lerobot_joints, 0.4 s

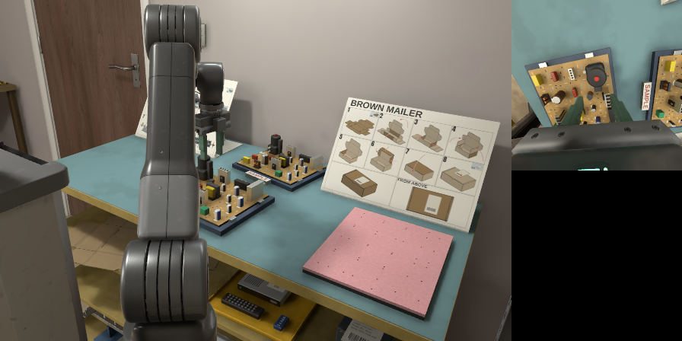R joints -39 50 55 0 75 -41, 596 345 120, 0 0 -100, 98 -17 0, 49. Torso joints 391. Base. Camera -286 -362 568, 77 49 -41, 54 -84 3
{"j1.pos": -38.6, "j2.pos": 50.0, "j3.pos": 54.9, "j4.pos": 0.1, "j5.pos": 75.0, "j6.pos": -41.4, "grip.pos": 45, "t1.pos": 390.8, "forward.pos": 0.0, "left.pos": 0.0, "turn_left.pos": 0.0}

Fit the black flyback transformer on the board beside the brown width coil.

{"j1.pos": -37.3, "j2.pos": 37.9, "j3.pos": 66.1, "j4.pos": 0.1, "j5.pos": 75.8, "j6.pos": -32.1, "grip.pos": 81, "t1.pos": 390.7, "forward.pos": 0.0, "left.pos": 0.1, "turn_left.pos": 0.0}
